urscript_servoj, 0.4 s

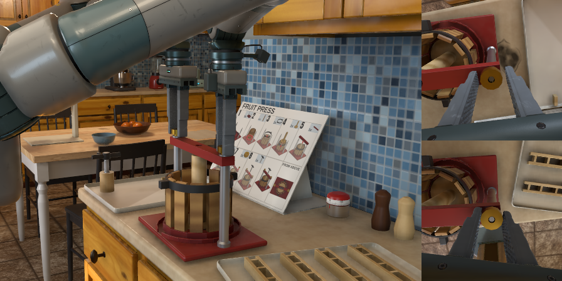R joints 120 25 -111 108 -67 75 91, 544 -82 237, 0 0 -100, -27 -96 0, 33. L joints 117 36 -109 109 110 -81 66, 561 168 237, 0 0 -100, 4 100 0, 44. Torso joints 779. Base. Camera -26 -955 443, 51 84 -18, 85 -52 1
servoj([2.0875, 0.4365, -1.9447, 1.8898, -1.1640, 1.3088, 1.5849]) # right
rq_move(189) # right
servoj([2.0455, 0.6227, -1.9089, 1.9021, 1.9134, -1.4083, 1.1488]) # left
rq_move(168) # left
set_torso([0.779])
set_base([0.000, 0.000, 0.0000])

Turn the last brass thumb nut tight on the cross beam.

servoj([2.0882, 0.4377, -1.9446, 1.8903, -1.1637, 1.3105, 1.5827]) # right
rq_move(255) # right
servoj([2.1441, 0.5859, -2.0501, 1.8998, 1.9823, -1.3072, 2.2140]) # left
set_base([0.000, 0.000, 0.0001])
